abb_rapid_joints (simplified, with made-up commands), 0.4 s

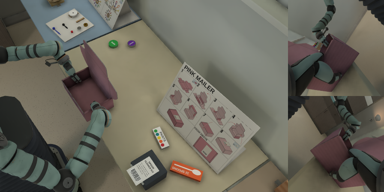R joints 32 37 -28 96 96 -70 -44, 487 -116 21, 26 18 -95, 2 98 19, 5, tips 10 26 103, 16 42 104, 4 44 105. L joints 29 35 -24 98 95 -74 -42, 477 116 22, 25 -19 -95, -4 98 -21, 5, tips 12 -32 103, 18 -49 104, 3 -50 105. Torso joints 248. Base. Camera 289 -826 1207, 30 47 -83, 84 -54 0
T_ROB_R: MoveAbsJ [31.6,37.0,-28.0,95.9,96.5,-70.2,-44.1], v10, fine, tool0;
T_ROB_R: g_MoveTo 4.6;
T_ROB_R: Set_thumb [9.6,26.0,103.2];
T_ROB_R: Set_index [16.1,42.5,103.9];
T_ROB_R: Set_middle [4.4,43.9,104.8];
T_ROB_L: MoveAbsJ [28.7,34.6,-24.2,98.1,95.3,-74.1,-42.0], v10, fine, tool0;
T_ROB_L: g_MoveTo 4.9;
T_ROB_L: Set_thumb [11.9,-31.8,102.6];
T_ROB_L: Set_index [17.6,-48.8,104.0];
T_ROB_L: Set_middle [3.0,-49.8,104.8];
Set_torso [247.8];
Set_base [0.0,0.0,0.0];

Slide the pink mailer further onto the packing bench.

T_ROB_R: MoveAbsJ [29.7,37.2,-27.6,98.0,94.4,-68.6,-42.8], v30, fine, tool0;
T_ROB_R: g_MoveTo 0.0;
T_ROB_R: Set_thumb [13.1,40.1,99.4];
T_ROB_R: Set_index [16.8,35.9,100.6];
T_ROB_R: Set_middle [4.3,38.4,102.0];
T_ROB_L: MoveAbsJ [29.6,34.5,-24.1,96.3,98.1,-75.0,-45.6], v20, fine, tool0;
T_ROB_L: g_MoveTo 0.0;
T_ROB_L: Set_thumb [13.1,-39.8,100.7];
T_ROB_L: Set_index [17.7,-43.8,103.0];
T_ROB_L: Set_middle [4.1,-45.8,103.8];
